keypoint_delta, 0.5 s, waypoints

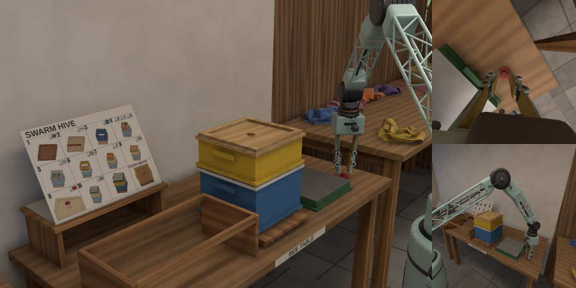R 548 825 1997, 0 100 0, 100 0 3, 34. Base. Camera 874, 0 34 94, 100 1 0

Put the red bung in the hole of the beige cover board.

R500515500500500500500500500 B500500500
